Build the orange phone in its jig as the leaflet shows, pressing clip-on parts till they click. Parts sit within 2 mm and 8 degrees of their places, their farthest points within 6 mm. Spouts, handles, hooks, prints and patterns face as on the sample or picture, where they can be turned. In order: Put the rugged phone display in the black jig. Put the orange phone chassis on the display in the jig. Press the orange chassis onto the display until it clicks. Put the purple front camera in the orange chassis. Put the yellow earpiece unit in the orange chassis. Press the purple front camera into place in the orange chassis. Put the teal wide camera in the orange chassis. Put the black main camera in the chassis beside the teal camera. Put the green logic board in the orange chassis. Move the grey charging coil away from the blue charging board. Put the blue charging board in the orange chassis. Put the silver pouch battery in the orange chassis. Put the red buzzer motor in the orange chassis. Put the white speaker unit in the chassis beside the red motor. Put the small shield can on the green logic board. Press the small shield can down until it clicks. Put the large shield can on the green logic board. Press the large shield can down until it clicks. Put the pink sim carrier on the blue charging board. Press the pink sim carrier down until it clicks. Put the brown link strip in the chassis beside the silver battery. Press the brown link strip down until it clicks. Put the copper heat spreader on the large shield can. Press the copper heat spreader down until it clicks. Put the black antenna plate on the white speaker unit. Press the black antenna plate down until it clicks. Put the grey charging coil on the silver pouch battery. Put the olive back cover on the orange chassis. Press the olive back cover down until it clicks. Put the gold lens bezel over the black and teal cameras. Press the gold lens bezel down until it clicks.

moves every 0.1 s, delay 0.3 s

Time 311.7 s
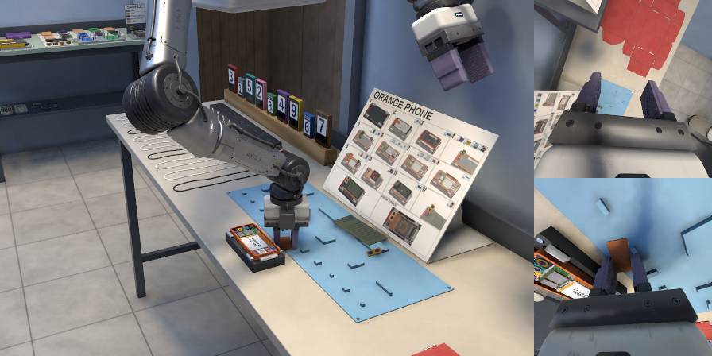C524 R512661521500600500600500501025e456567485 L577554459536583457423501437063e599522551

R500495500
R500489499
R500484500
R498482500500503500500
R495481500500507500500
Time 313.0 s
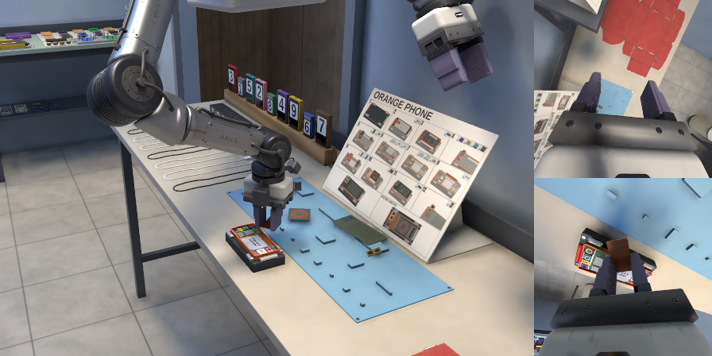C524 R499649522500600500584500446025e438563485 L578553459536583457423501437063e599522551

R482501501500525500500
R486502500500519500500
R492505501500511500500
R496507501500505500500
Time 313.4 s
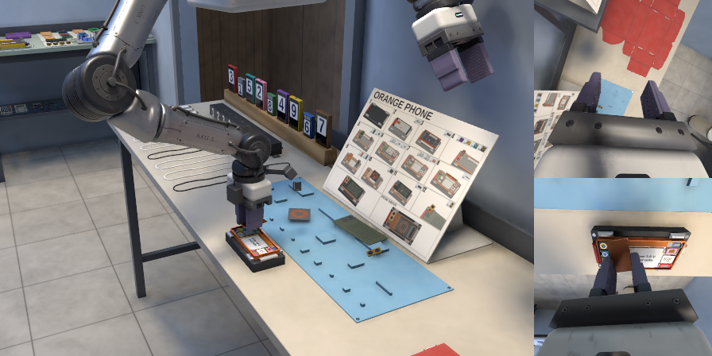C524 R490649523500600500553500415025e427563490 L577554459536583457423501437063e599522551

R500506500500502500500
R500505500
R500504500
hold
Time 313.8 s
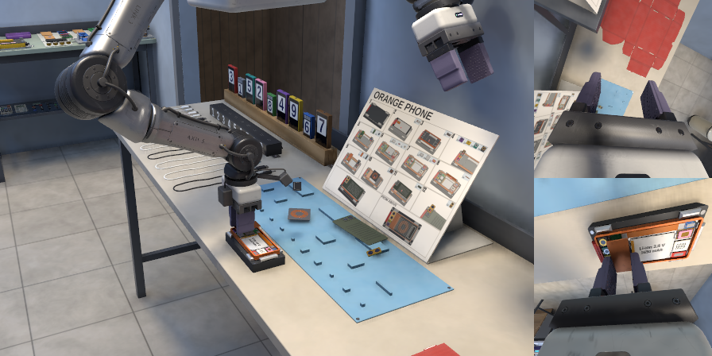C524 R488651523500600500543500410025e425564492 L578554459536583457423501437063e599522551

hold
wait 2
R500501500
R500502500
R500503500
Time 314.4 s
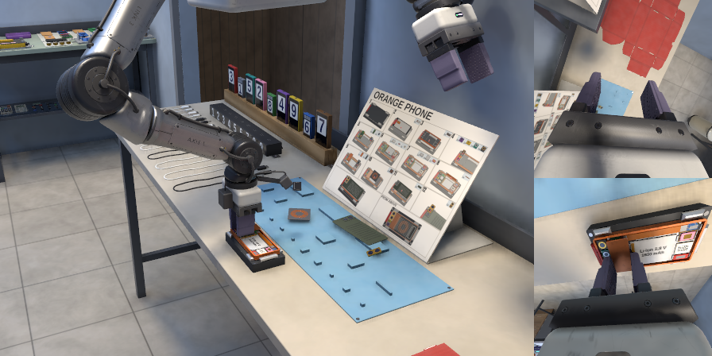C524 R488652523500600500543500410025e425564492 L577554459536583457423501437063e599522551

R500503500
R500502500
hold
hold
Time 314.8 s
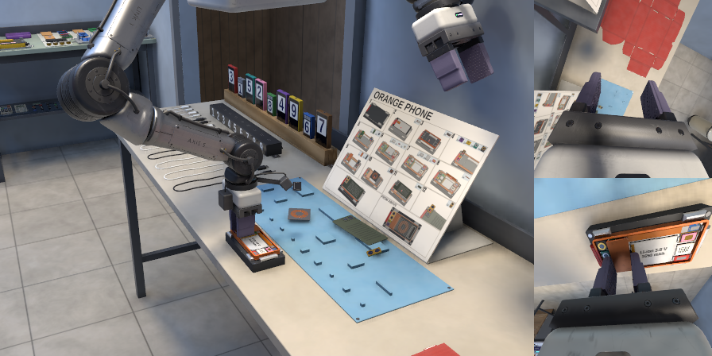C524 R488654523500600500543500410025e425565492 L577554459536583457423501437063e599522551

R500500500500500500504
hold
hold
hold
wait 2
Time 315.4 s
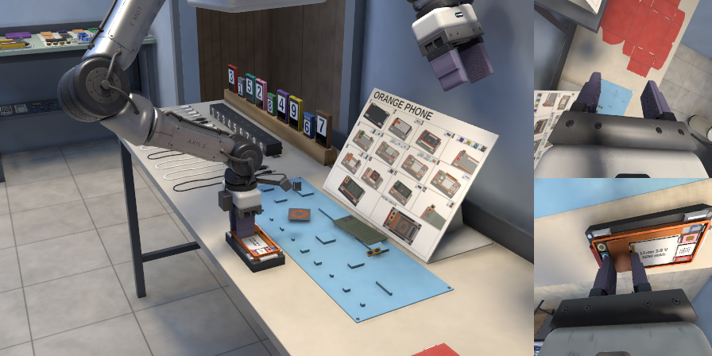C524 R488654523500600500543500410029e425565492 L577554459536583457423501437063e599522551

R500499500
R501498500
R503499501
R505499502
R506500503
R507500504
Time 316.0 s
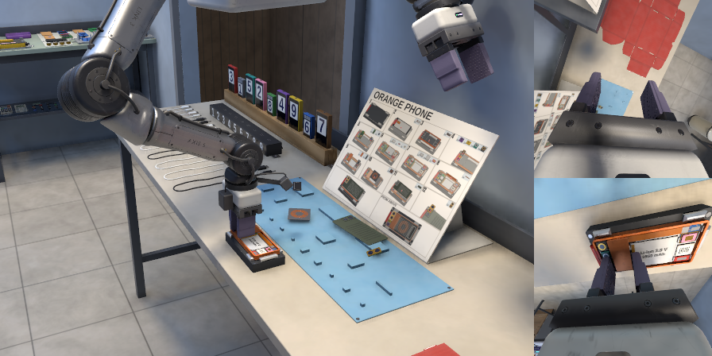C524 R488653523500600500543500410029e425565492 L577554459536583457423501437063e599522551

hold
R502500501
hold
R500500500500500499471
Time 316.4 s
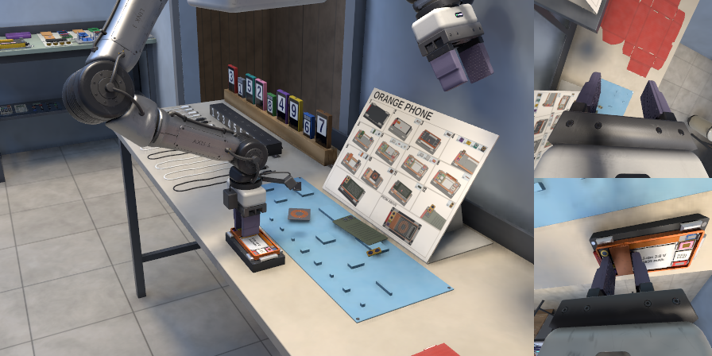C524 R491653524500600500543500410029e427566493 L578554459536583457423501437063e599522551

hold
hold
hold
hold
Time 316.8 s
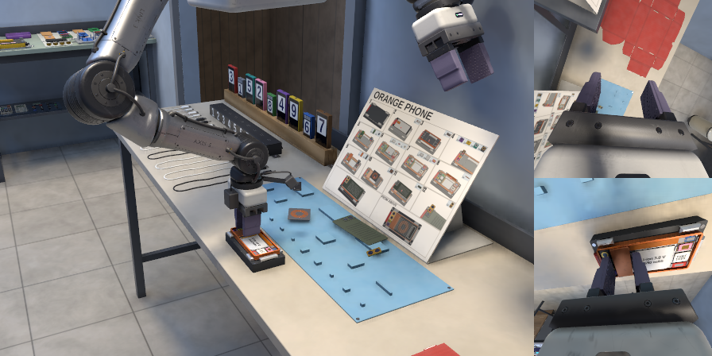C524 R491653524500600500543500410029e427566493 L577554459536583457423501437063e599522551

hold
hold
hold
hold
